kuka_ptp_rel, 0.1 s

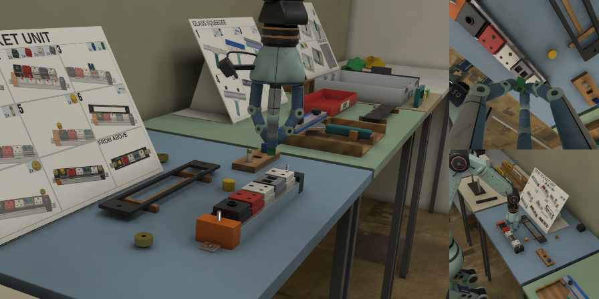R joints 19 11 118 4 43 50, 360 -128 916, -2 0 -100, 31 -95 -1, 11, tips 0 -23 146, 7 5 146, -6 5 146. Torso joints 220. Base. Camera 28 750 1145, 42 -87 -26, -89 -45 6

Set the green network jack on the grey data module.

PTP_REL {A1 0.09, A2 -0.10, A3 0.23, A4 0.33, A5 0.01, A6 9.33}
GRIP(0.0)
